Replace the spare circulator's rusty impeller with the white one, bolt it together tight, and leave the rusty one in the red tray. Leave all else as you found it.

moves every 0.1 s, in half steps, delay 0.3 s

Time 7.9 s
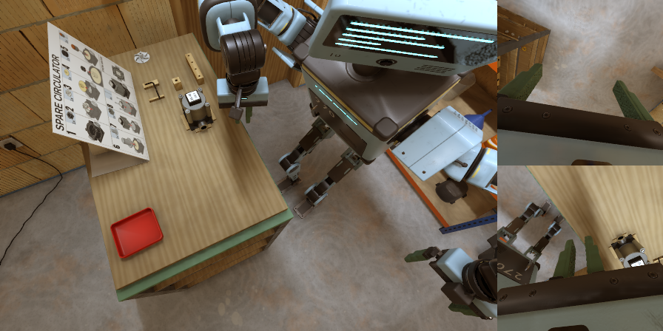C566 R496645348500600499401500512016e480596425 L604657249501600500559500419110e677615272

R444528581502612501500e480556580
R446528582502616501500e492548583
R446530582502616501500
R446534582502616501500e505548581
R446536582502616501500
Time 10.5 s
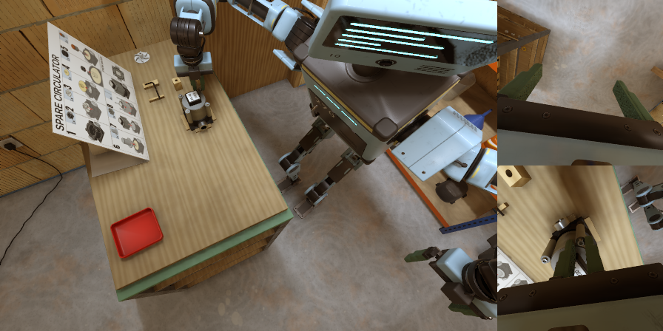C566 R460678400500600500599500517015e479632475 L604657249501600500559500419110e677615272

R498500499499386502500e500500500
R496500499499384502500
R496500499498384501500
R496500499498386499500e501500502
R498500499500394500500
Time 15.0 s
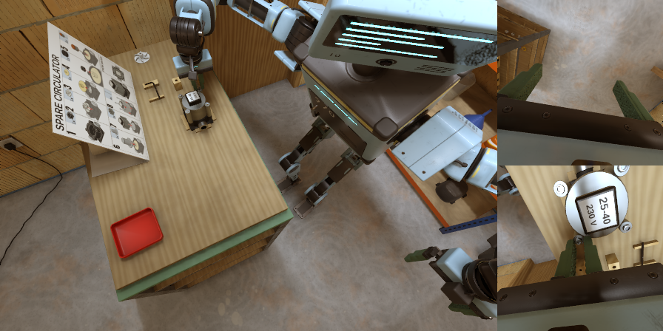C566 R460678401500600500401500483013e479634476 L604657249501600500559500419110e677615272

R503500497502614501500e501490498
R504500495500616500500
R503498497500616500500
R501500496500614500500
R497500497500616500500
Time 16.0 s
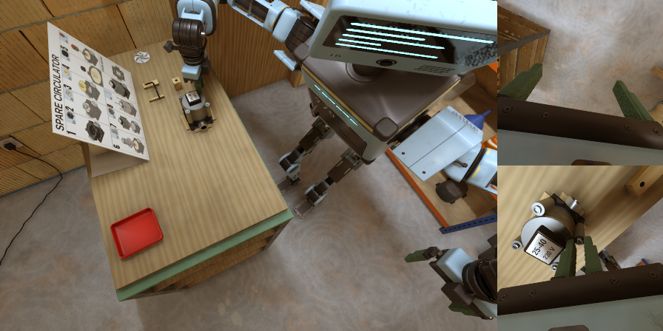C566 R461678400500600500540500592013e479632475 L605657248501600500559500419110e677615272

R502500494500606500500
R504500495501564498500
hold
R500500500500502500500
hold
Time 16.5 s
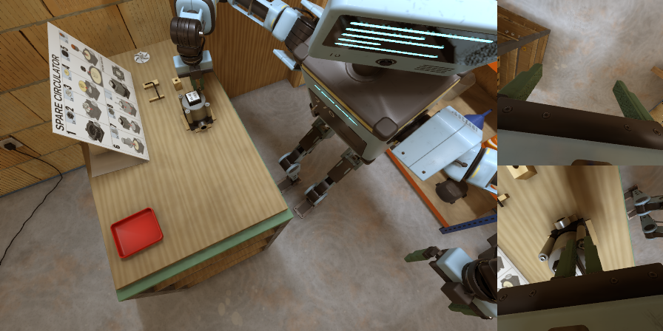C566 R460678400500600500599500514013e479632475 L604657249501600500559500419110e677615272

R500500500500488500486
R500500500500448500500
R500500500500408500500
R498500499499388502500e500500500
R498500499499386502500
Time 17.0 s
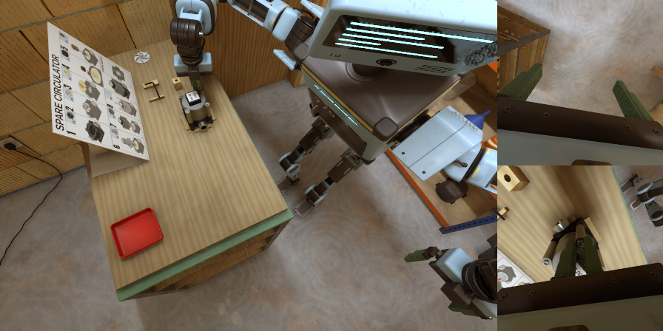C566 R460678400500600500598500518009e479632475 L605657249501600500559500419110e677615272

R498500499498386499500
R498500499498384499500e501498498
R498500499500384500500
R498500499499386502500
R496500499498386501500
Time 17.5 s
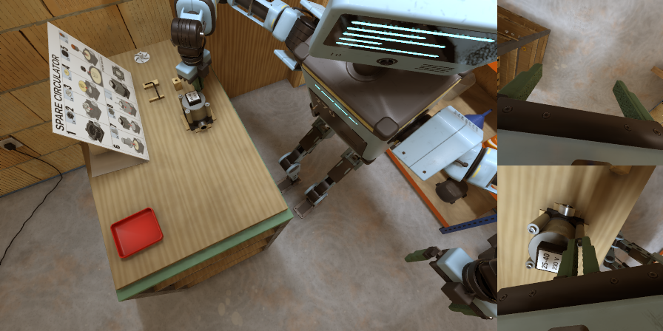C566 R460678400501600500536500593008e479633475 L605657249501600500559500419110e677615272

R496500499498386499500
R498500499498386499500e501496498
R498500499498384501500
R498500499498384501500
R498500499499386502500
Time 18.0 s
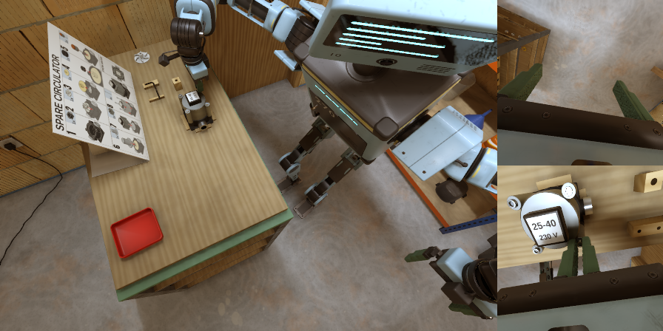C566 R460678400501600500435500576008e479633475 L605657249501600500559500419110e677615272

R499500498500386500500
R499500498498386499500e501496498
R498500499498384499500
R498500499498384499500
R498498499500386500500
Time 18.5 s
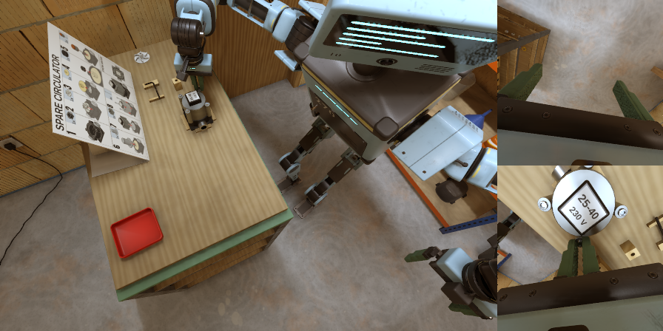C566 R460678400500600500402500480008e478634475 L605657249501600500559500419110e677615272

R498498499499386502500
R498498499498386501500e501498498
R498498499498386499500
R498498499500384500500
R498498499500384500500
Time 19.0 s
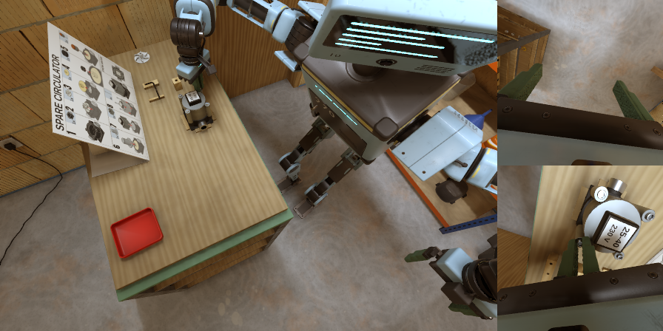C566 R460678400500600500480500402008e478635475 L605657249501600500559500419110e677615272

R498498499500396500510e500498500
R502498501499472502505
R506500502500558500500
R506502500500604500500
R502500499500614500500e501496498
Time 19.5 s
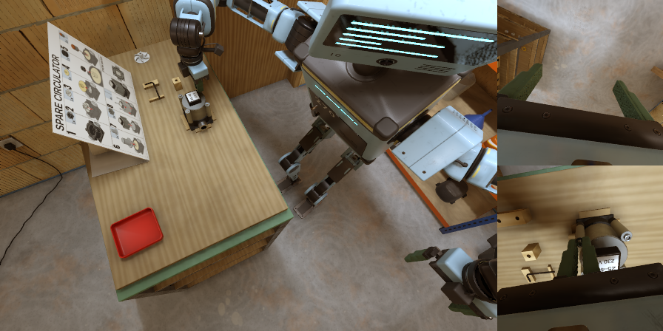C566 R460677400500600500561500421018e478635475 L604657249501600500559500419110e677615272

R497500497500618500500
R492500498500620500500
R491500503500620500500e502496501
R493500508500620500500e506492506
R496500507500620500500
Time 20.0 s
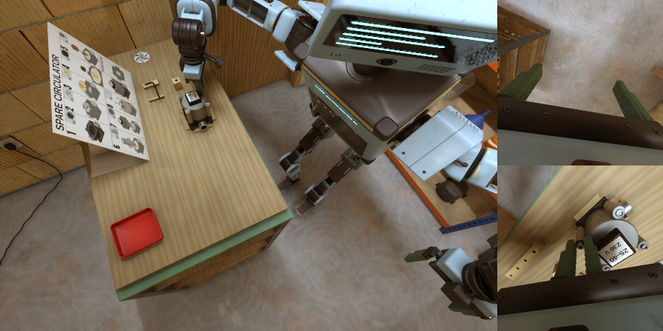C566 R461677400500600500470500405013e478635474 L605657249501600500559500419110e677615272

R501500502500618500500
R504500501502616501500
R506500502502614501500
R504500499500614500500e501496498
R505500497500614500500
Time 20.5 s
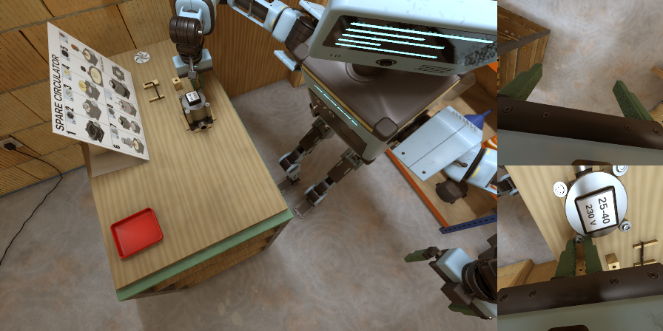C566 R460677401500600500401500484013e479634475 L604657249501600500559500419110e677615272

R503500497500614500500
R503502497500616500500e501494498
R501500496500616500500
R501498496500614500500
R499500498502616501500
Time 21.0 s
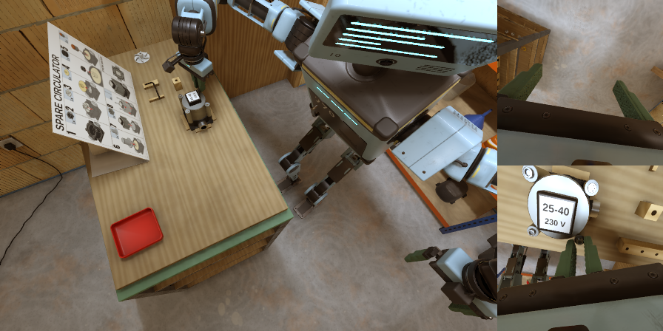C566 R461678401500600500438500578013e479633475 L605657249501600500559500419110e677615272

R494500498502618501500e499494498
R490500499500620500500
R493500504500620500500
R496500507500620500500e504494501
R498500501500618500500
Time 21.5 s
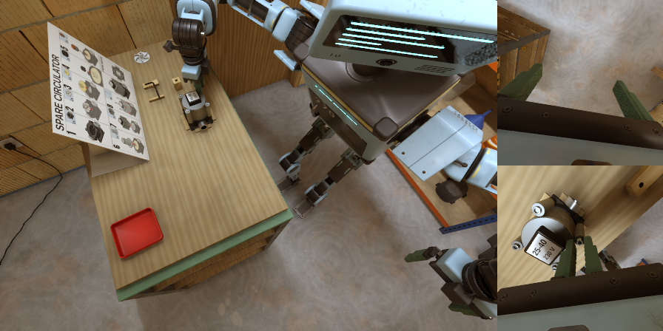C566 R460677400499600500540500592013e479632475 L605657249501600500559500419110e677615272

R502500494500604500500
R504502495500562500500
R501500498500522500500
hold
hold
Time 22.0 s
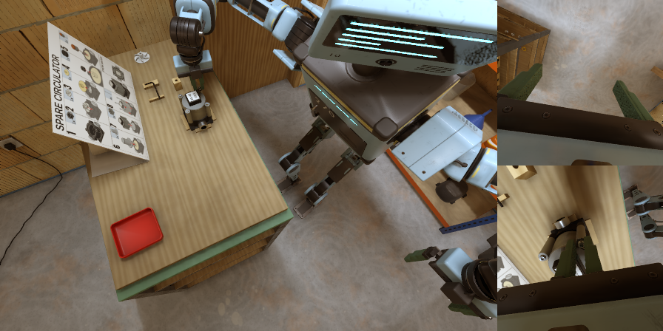C566 R460678400500600500599500514013e479632475 L604657249501600500559500419110e677615272

R500502500500452500486
R500502500500404500500
R498500499500386500500e500498500
R498502499500386500500
R498502499499386502500
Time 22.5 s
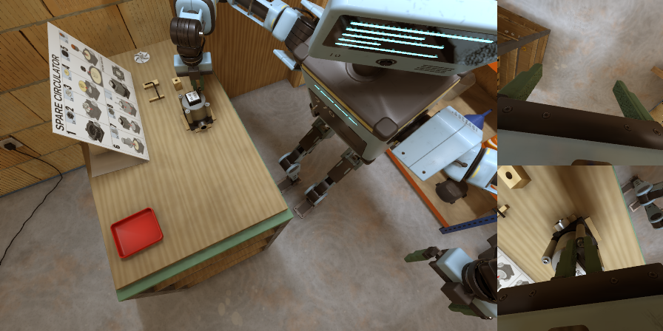C566 R460678400500600500594500533008e479632475 L605657249501600500559500419110e677615272

R498502499498386501500
R496502499498386499500e501500502
R496502499500384500500
R496502499499384502500
R496502499498386501500
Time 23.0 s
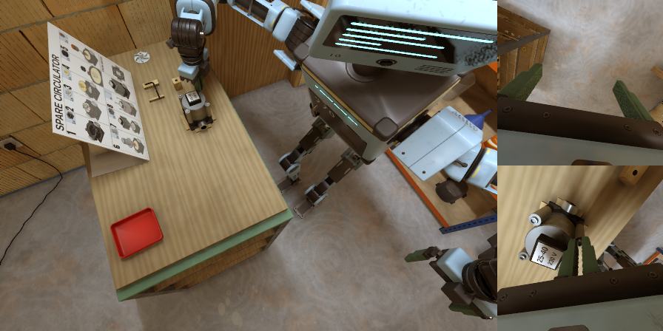C566 R460677400500600500507500600007e479633475 L605657249501600500559500419110e677615272

R497502497498386499500e500500500
R497502497498386499500
R497502497498384501500
R497502497498384501500
R499502498498386499500e501500502
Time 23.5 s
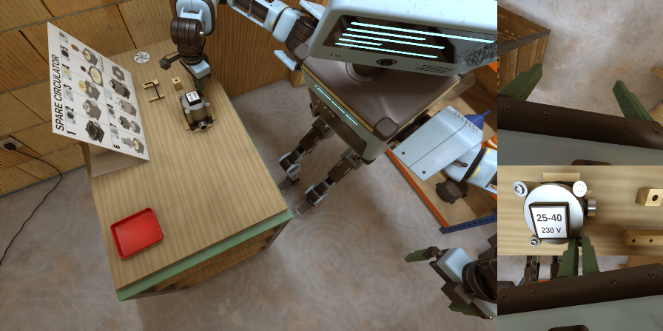C566 R460677400500600501422500562007e479633475 L605657249501600500559500419110e677615272

R499502498498386499500
R499502498498386499500
R499500498498386499500
R499500498498384499500e500500500
R499500498498384499500
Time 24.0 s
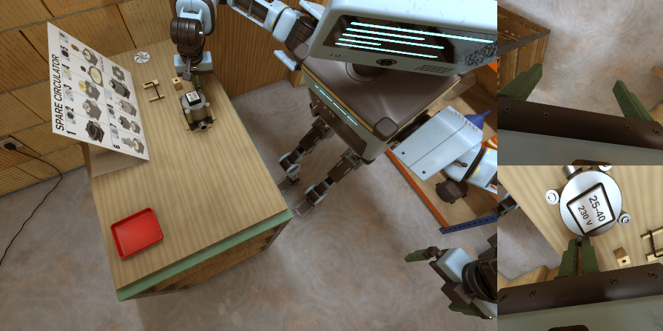C566 R460677400500600500408500462007e478634475 L605657249501600500559500419110e677615272

R501500498498386499500
R501500498498386499500
R501500498500384500500e500500500
R501500498500384500500
R501500498498392499510
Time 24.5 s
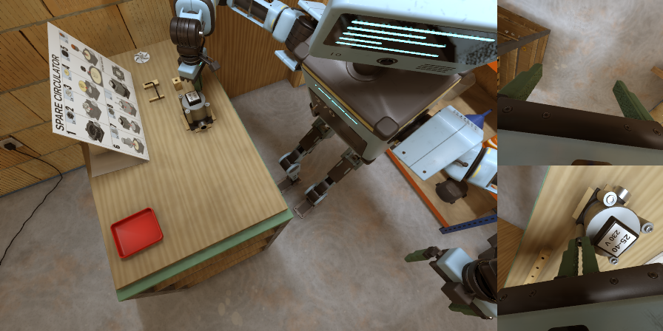C566 R460677400500600500489500401007e478635474 L605657249501600500559500419110e677615272

R502500501498462499506
R506502502500552500500e504492501
R506502502502602501500
R502498499500614500500
R499500498500616500500
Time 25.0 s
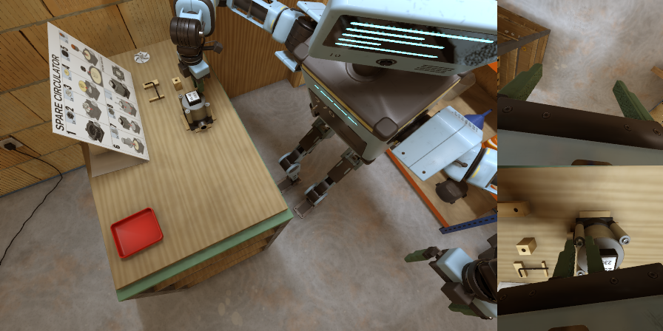C566 R460677400500600500554500416013e478635475 L604657249501600500559500419110e677615272

R494500498500620500500
R486500504502622501500e501498502
R487502509500622500500e506494508
R496502507500620500500
R499500504500616500500
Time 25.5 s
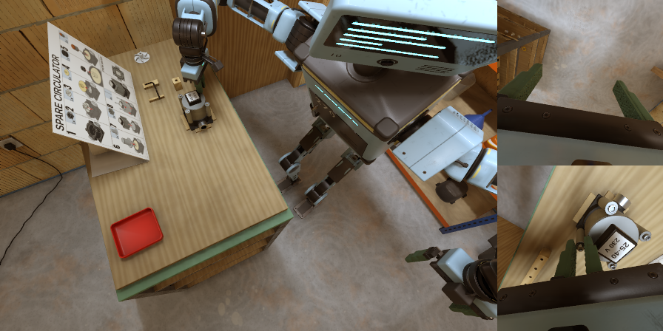C566 R461677400500600500452500412013e478635475 L605657248501600500559500419110e677615272

R504500501502614501500
R504500499502616501500e501498502
R504500499500616500500
R504500499500614500500
R505500497502614501500e499492496
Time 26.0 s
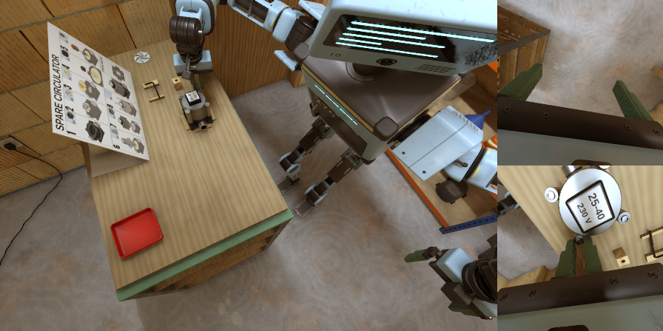C566 R460677401500600500400500502013e479634475 L604657249501600500559500419110e677615272

R503500497502614501500
R501500496500614500500
R499500496500616500500
R497500497500616500500e499492496
R494500498500618500500
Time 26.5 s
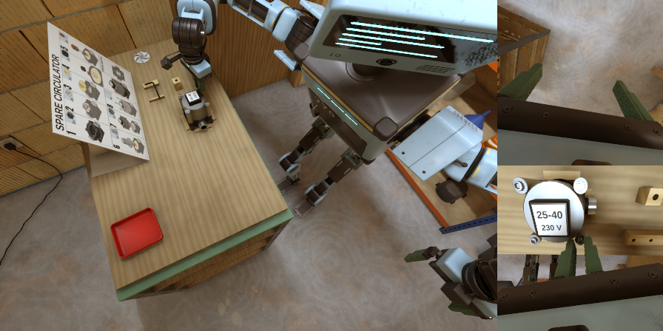C566 R461677400500600500454500589013e479634475 L604657248501600500559500419110e677615272

R489500501502620501500
R483500507502622501500e503494503
R487502509500622500500
R498500501501618502500
R504500495502608501500
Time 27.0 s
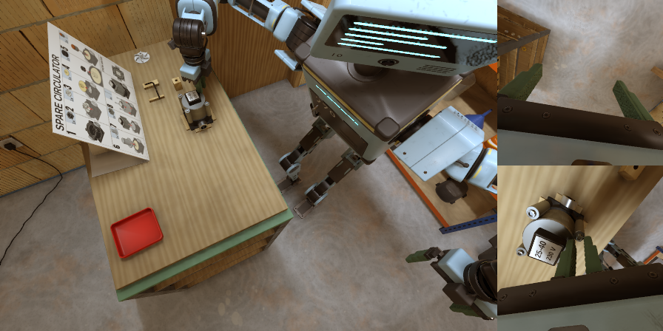C566 R461677400500600500557500582013e479632475 L605657248500600500559500419110e677615272

R504500495500568500500
R501500498
R500500500500504500500
hold
hold
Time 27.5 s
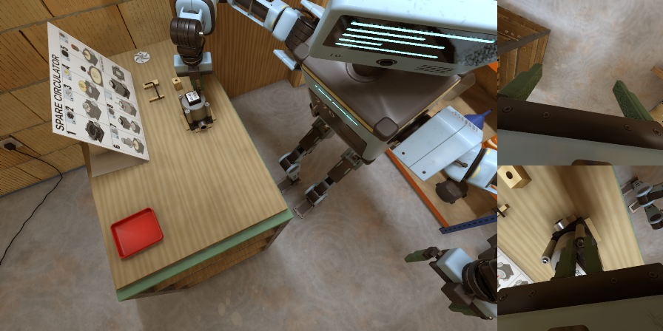C566 R460677400500600500599500511013e479632475 L605657248501600500559500419110e677615272

R500500500500452500486
R500502500500404500500e501498502
R500502500500386500500
R498502499500386500500
R498502499500386500500
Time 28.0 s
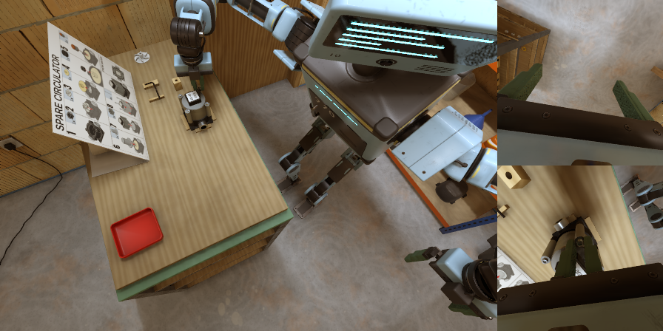C566 R460677400500600500594500533009e479632475 L605657249501600500559500419110e677615272

R498502499498386499500e501500502
R498502499498384499500
R496502499498384501500
R496502499498386501500
R497502497498386501500e501498498
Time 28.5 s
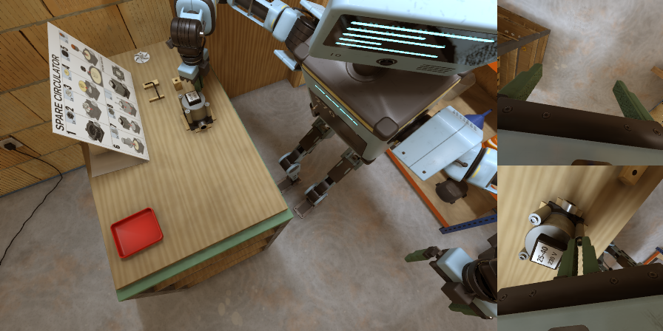C566 R460677400500600500517500599008e479632475 L605657249501600500559500419110e677615272

R497502497499386502500
R497502497499384502500
R499502498498384499500
R499502496498386499500
R499502496498386499500e500500500
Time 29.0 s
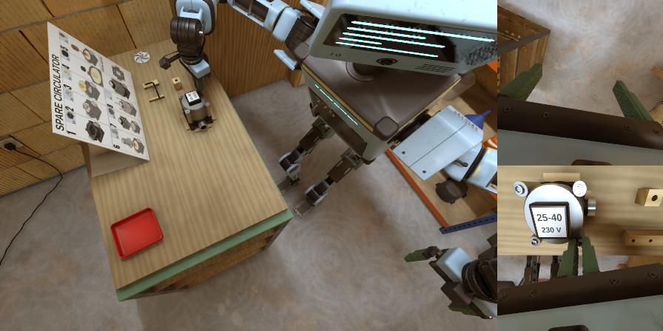C566 R460677400500600500422500563008e479633475 L605657249501600500559500419110e677615272

R499502496498384499500
R499502496498384499500
R501502496498386499500
R501502496498386499500e502496501
R501502496498384499500
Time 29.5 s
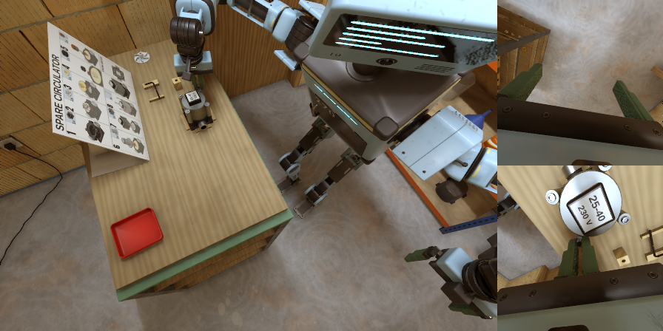C566 R460677400500600500408500461007e478634475 L605657249501600500559500419110e677615272

R501502496498384499500
R501502496499386498500
R501502498499386498500
R501502498498384499500e500502500
R502502499500390500510
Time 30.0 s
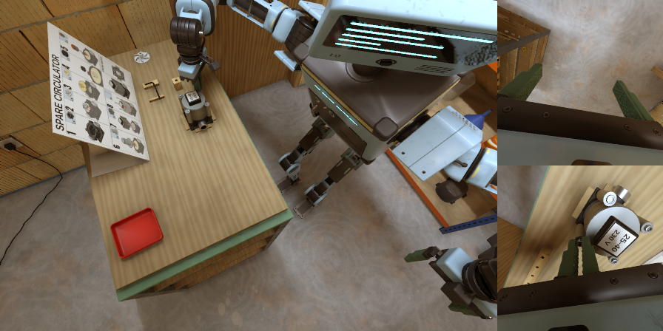C566 R460677400500600500489500401007e478635474 L605657249501600500559500419110e677615272

R504502499500462500506
R506502502500552500500
R504500501500602500500e503496503
R502500499500614500500
R499498498500616500500
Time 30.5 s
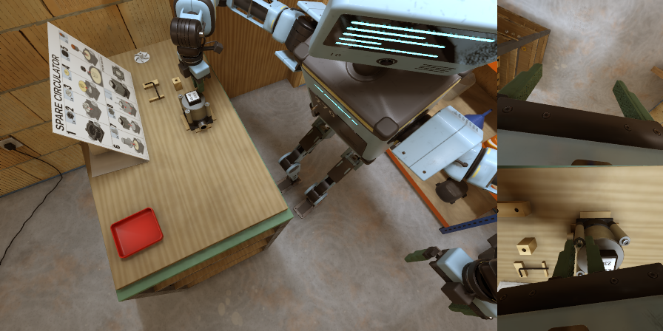C566 R460677400500600500554500416013e478636474 L605657248501600500559500419110e677615272

R494500498500620500500e501494498
R486500504502622501500
R487500509500622500500
R496500507500620500500
R499500504499618502500e505494504
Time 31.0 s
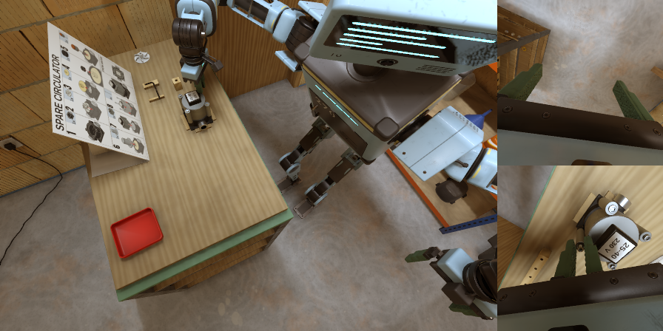C566 R461677400500600500452500412013e478634474 L605657248501600500559500419110e677615272

R504500501502616501500
R506500500500614500500
R504502499500614500500
R502500499500614500500
R503500497502614501500e500494500
